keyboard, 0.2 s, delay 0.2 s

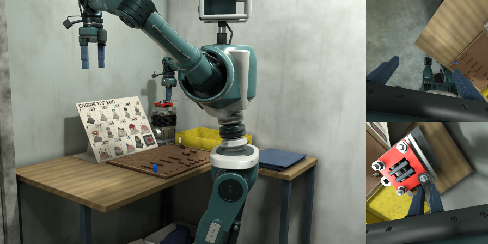R -79 266 2214, 0 100 1, -41 -1 91, 12. L -300 47 1325, 0 100 0, 23 0 97, 110. Base. Camera 1330, 0 18 98, 100 -2 0

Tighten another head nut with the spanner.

R> d1 s3 e7 x12
